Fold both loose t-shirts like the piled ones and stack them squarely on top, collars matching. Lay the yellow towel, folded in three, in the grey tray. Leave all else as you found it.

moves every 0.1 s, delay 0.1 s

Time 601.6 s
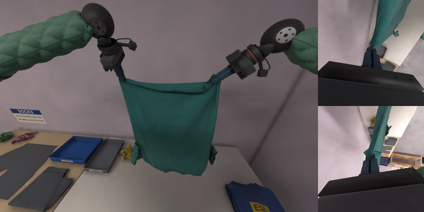C527 R557531363439570538488539409003e681547273 L457531377507588547488548413004e339526322 E506526

hold
L498498497
hold
hold
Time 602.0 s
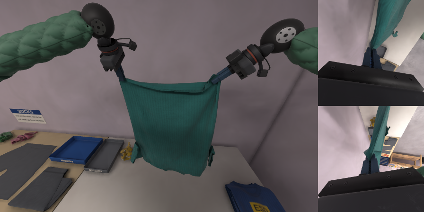C527 R557531363439570538488539409003e680547272 L457531376507588547488548413004e338526321 E506526

hold
R500498499
hold
hold
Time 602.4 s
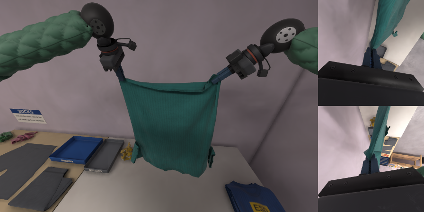C527 R557531363439570537488539409003e681547272 L457531377507588547488548413004e338526321 E506526

hold
hold
hold
hold
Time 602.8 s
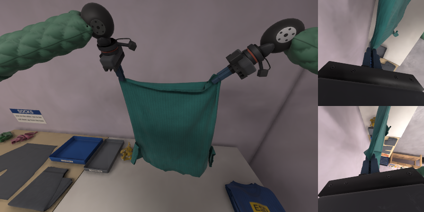C527 R557531363439570537488539409003e680547272 L457531376507588547488548413004e338526321 E506526

hold
hold
hold
hold
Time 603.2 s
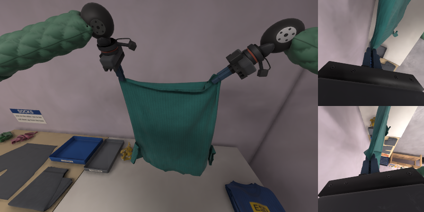C527 R557531363439570538488539409003e681547272 L457531376507588547488548413004e338526321 E506526

B496500500
B487500500
B477500499
B467500499
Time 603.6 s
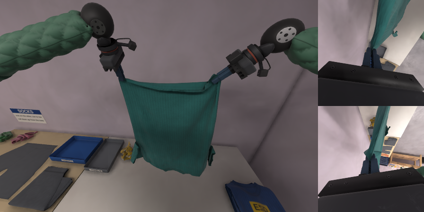C527 R557532362439570537488538408003e680547269 L457532375507588547488547413004e338526318 E506526

L498495491501500500500 B458500499
B451500499
B443501498
B437501498
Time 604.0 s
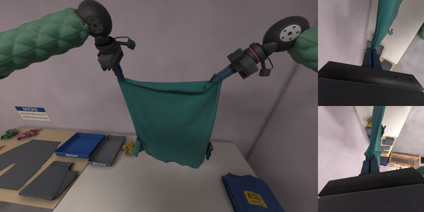C527 R557531361439570538488539409003e680547267 L456531375507588548488548413004e337526316 E506526

B433500499
B429500499
B430500498
B427500498
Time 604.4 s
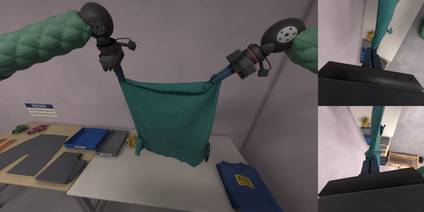C527 R557531362439570537488539409003e680547268 L457531376507588547488548413004e338526317 E506526

B430500498
B431501498
B436501499
B443500499
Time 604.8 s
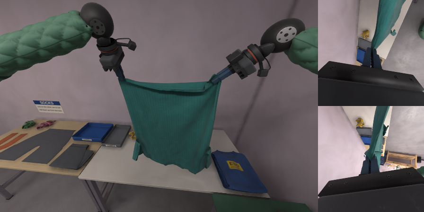C527 R557531363439570538488539409003e680547270 L457531377506588548488548413004e338526319 E506526

B449500499
B457500499
B466500499
B476500499
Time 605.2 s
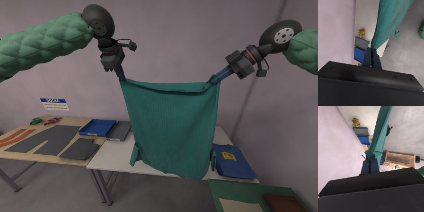C527 R558531365439570538488539409003e681548275 L457531378507588547488548413004e339527324 E506526

B485500500
hold
hold
hold
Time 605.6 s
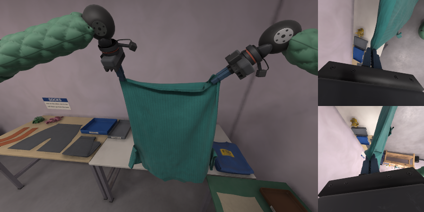C527 R557531364439570538488539409003e680548274 L457532378507588547488548413004e339527323 E506526

L499498497
hold
hold
hold
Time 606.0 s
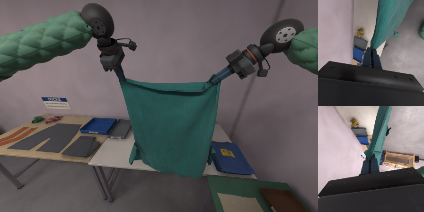C527 R557531363439570537488539409003e681547271 L457531376507588547488548413004e338526320 E506526

hold
hold
hold
R499499500 L499499500
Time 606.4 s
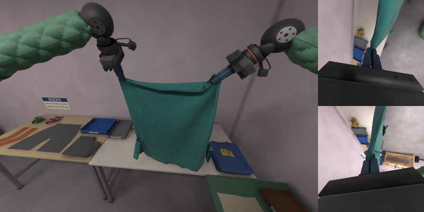C527 R557531363439570538488539409003e681547273 L457531377507588547488548413004e338526322 E506526

R499499498 L499499498
R499502497e498506504 L499502496e502506503
R499508496e498512505 L499508496e503512504
R500515497e498519505 L499515497e503520504
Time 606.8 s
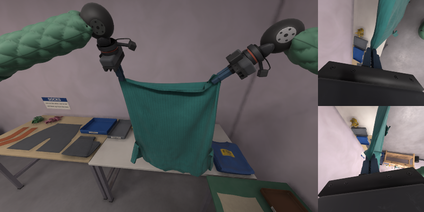C527 R557531363439570537488539409003e681547272 L457531376507588547488548413004e338526321 E506526

R500520499e498523505 L499520499e503524505
R500526500e498527505 L499527500e502527504
R499527500e499527505 L499527500e502527504
R499523499e498524504 L499523499e502525504
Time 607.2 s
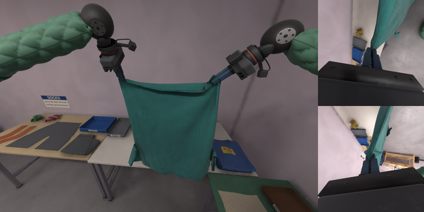C527 R557533363439570537488539409003e681549272 L457533377506588547488548413004e338528321 E506526

R499521497e498524504 L499522497e502525504
R499519497e498523505 L499520497e503523504
R499519497e498522505 L499518497e503522504
R500517498e498522505 L500517498e503522504
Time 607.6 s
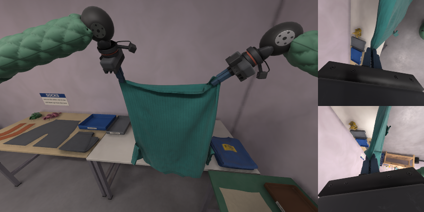C527 R557533363439570538488539409003e681549272 L457533376507588547488548413004e338528321 E506526

R500520499e498524505 L500521499e503524504
R499522499e498525506 L499523499e503525504
R499521499e498524505 L499521499e502524504
R499519499e498522505 L499519499e503523504
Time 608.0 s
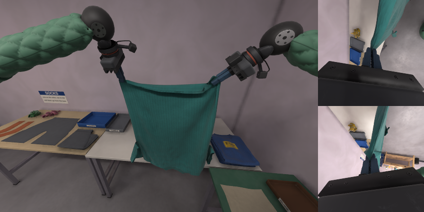C527 R557533363439570537488539409003e681548272 L457533377507588547488548413004e338527321 E506526

R500519498e498523505 L499520498e503524504
R499520498e498524505 L499520498e503524504
R499518498e498523505 L499518498e503522504
R499515498e497520506 L500515498e504521504
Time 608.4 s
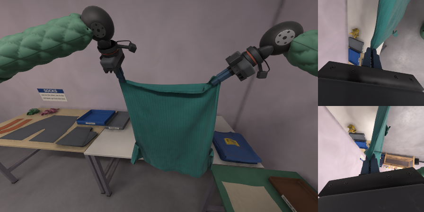C527 R557533363439570538488539409003e681548272 L457533377507588547488548413004e338527321 E506526

R500508499e497514506 L500508498e503515504
hold
hold
L499499498
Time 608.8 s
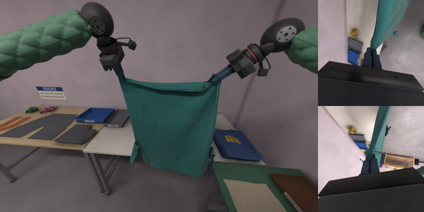C527 R557531363439570537488539409003e680547273 L457531376507588547488548413004e338526321 E506526

hold
L499499499
hold
E497506
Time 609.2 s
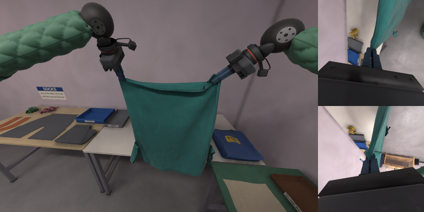C527 R557531363439570538488539409003e681547273 L457531377507588547488548413004e338526322 E506526

E490525
E481548
E476560
E480550
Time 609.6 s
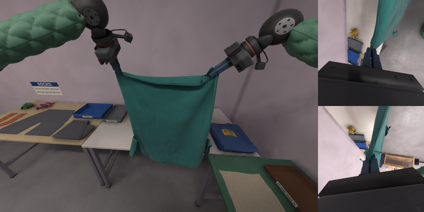C535 R549528367437570534493539408003e677544284 L448528374504588548493548412004e333523312 E502534

hold
hold
hold
hold
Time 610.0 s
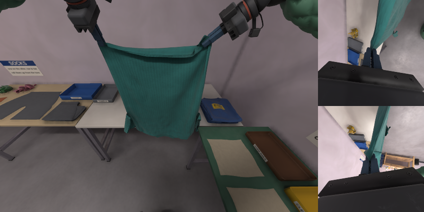C541 R543525369435570531497539408003e675542292 L442525373502588548497548412004e330520306 E500540

hold
hold
hold
hold
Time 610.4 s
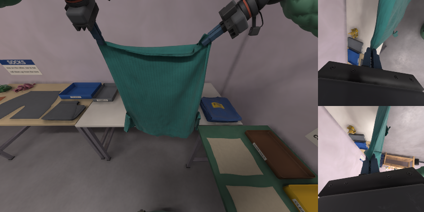C541 R543525369435570531497539408003e675542292 L442525373502588548497548412004e330520306 E500540

hold
hold
hold
hold
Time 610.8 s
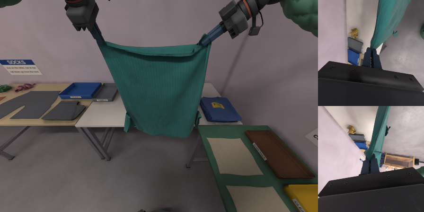C541 R543525369435570531497539408003e675542292 L442525373502588548497548412004e330520306 E500540

hold
hold
hold
R499501499 L499501499
R499517501499500499500 L499516500498500500500
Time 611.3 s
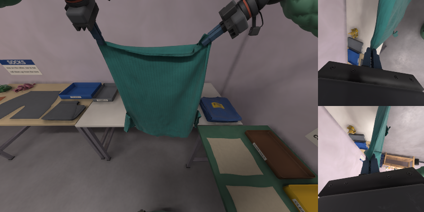C541 R543526369435570531497539408003e675542292 L441526373502588548497548412004e329520306 E500540

R499535503497500499500 L498533502497500500500
R500546505496501499500 L498543504496500500500
R500547505496501499500 L498543504495500500500e497518504
R500546504496500498500 L498542503495499500500e498516504
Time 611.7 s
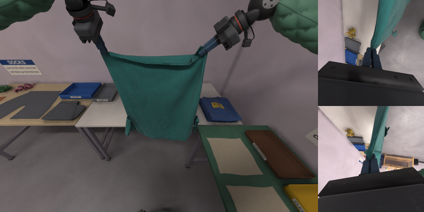C541 R543540371436572528497535406003e676548291 L441539374502590544497544410004e328527306 E500540

R500545504496500498500 L498541502496499500500e499517505
R499544504496501498500 L499541502496500500500e499519506
R499545504496501499500 L499541503496500500500e499519506
R499546504496500499500 L498543504495500500500e499520506
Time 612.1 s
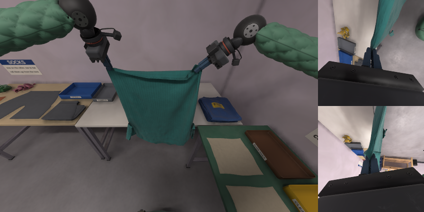C541 R543562374438575524498528404003e677554291 L441560376501593537497537407004e327534307 E500540

R500546505496500498500 L498542504495499500500e500520507
R500546505496501498500 L498543504495499500500e501518507
R500545504496501498500 L498541503496500500500e501517506
R500546504496500499500 L498542503496500500500e502518507
